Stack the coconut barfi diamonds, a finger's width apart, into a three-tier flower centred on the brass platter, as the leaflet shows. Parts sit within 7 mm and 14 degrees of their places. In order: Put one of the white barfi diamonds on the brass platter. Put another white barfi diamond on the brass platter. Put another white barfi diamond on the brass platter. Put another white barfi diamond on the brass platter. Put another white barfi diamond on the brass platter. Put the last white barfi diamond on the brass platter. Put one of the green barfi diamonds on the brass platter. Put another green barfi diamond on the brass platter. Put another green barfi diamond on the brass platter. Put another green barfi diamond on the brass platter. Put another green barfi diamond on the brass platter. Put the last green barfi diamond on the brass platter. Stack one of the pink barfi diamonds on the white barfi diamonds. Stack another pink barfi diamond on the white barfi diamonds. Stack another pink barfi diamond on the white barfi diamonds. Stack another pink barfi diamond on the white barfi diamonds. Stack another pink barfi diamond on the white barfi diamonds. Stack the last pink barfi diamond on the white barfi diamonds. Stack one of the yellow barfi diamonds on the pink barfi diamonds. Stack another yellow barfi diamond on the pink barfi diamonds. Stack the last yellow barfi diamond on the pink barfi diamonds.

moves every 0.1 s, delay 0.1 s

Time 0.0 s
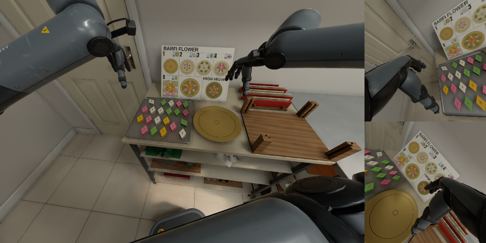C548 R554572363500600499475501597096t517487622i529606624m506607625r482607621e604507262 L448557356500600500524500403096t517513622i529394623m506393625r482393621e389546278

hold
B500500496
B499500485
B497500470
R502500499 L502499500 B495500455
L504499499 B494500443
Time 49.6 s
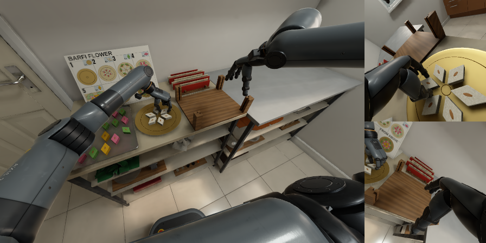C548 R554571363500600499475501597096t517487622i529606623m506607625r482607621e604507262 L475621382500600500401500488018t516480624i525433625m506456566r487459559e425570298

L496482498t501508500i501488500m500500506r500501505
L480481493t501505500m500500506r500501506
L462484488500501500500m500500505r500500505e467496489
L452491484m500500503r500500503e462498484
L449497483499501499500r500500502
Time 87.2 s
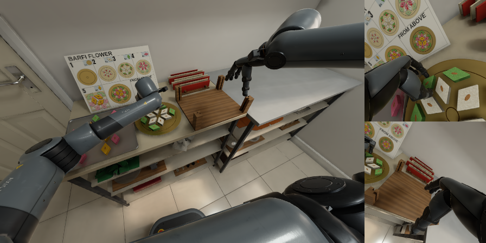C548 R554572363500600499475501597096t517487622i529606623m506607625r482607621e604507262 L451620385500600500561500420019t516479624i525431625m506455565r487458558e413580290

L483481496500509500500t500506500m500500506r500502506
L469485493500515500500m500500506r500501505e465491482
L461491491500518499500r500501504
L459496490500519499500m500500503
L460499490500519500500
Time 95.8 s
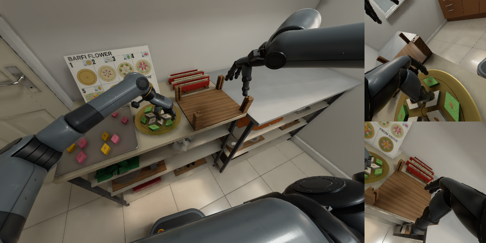C548 R554572363500600499475501597096t517487622i529606623m506607625r482607621e604507262 L477614359500600500401500489032t517487624i526421625m506457572r487460564e404575287

L448497483500501500500m500499502r500500502e468495474
L449499483
L449499484
L449500483
L448501483
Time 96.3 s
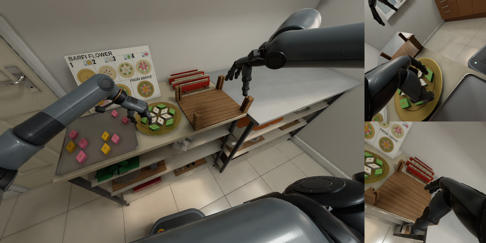C548 R554572363500600499475501597096t517487622i529606623m506607625r482607621e604507262 L449612350500600501401500490032t517487624i527420625m506456574r487460566e388573273

L448501483499501500500
L448500483
L448499484e485490474
L449500484e487489476
L450500484e490491479
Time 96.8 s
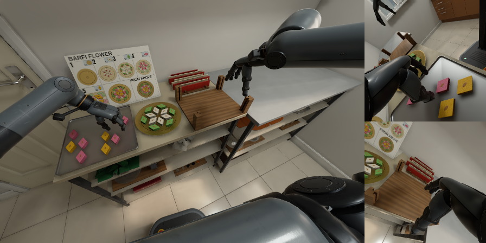C548 R554572363500600499475501597096t517487622i529606623m506607625r482607621e604507262 L420612341500600501400500491032t517487624i527420625m506456575r487460566e378570257

L449500484499501500500e492492481
L448501483
L450502483
L458505486
L467509489
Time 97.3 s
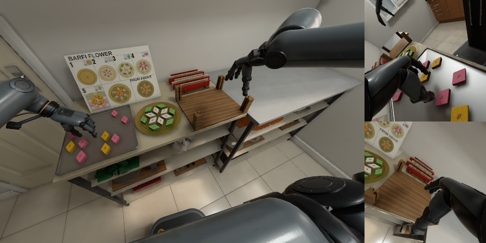C548 R554571363500600499475501597096t517487622i529606623m506607625r482607621e604507262 L393612332501600500400501492032t517487624i527420625m506456575r487460566e373565247

L481509494
L493506498
L499503500
hold
hold
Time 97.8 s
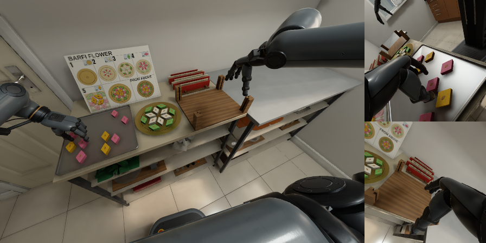C548 R554571363500600499475501597096t517487622i529606623m506607625r482607621e604507262 L386616330500600500400500492032t517487624i527420625m506456575r487460566e373566245

L501503500t500497500i500503500
L501507500500501501500t500495500i500505500
L500510500i500506500
L500510500t500496500i499506500
L500508500t500496500i499507500
L500505500t500496500i499507500
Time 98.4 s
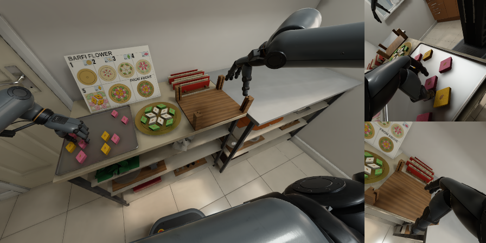C548 R554571363500600499475501597096t517487622i529606623m506607625r482607621e604507262 L386620330499600500400499492025t517483624i526426625m506456575r487460566e373567245

Lt500496500i499507500
L500501500t500495500i499507500
Lt500495500i499507500
L500499500t500497499i500505498
L500492500t500493498i499508497m500500498r500500498
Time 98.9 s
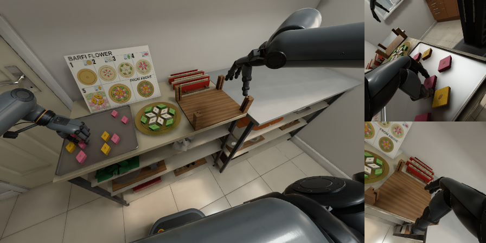C548 R554571363500600499475501597096t517487622i529606623m506607625r482607621e604507262 L386621330499600500400499493016t517478624i525435626m506456575r487460566e373568246

L500485500t501493498m500500497r500500497
L504479503500498500500t501491499i499508498m500500497e499491500
L511478507500497500500t502492499m500500497r500500497e499489503
L519482513501495500500
L527488519500493499500m500500497r500500497
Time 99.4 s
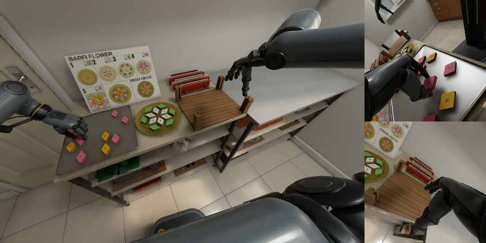C548 R554572363500600499475501597096t517487622i529606623m506607625r482607621e604507262 L388613332499600500401499490015t516478624i525436625m506456571r487460563e373565246

L535493524500492499500
L539497527500492500500m500500497r500499497
L541498528501492500500
L541498528501492500500m500500497
L541499528501493500500
